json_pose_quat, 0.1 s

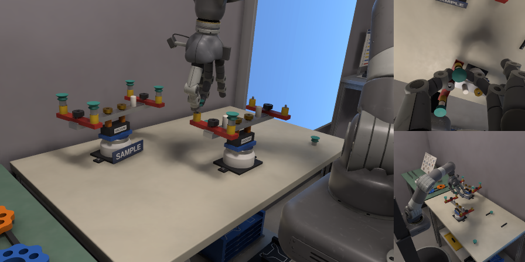R 506 17 206, 11 -3 -99, 35 -93 7, 20, tips 0 -24 175, 30 95 176, 0 19 178, -30 105 172. Base. Camera -74 634 428, 64 -68 -34, -71 -70 6
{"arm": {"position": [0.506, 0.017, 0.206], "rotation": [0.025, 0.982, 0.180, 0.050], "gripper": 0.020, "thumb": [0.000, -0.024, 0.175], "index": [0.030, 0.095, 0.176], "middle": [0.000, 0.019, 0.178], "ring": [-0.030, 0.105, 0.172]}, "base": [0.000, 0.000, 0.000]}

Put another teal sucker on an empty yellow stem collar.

{"arm": {"position": [0.507, 0.017, 0.201], "gripper": 0.005, "thumb": [0.000, -0.010, 0.171], "index": [0.030, 0.096, 0.176], "middle": [0.000, -0.003, 0.168], "ring": [-0.030, 0.109, 0.170]}}
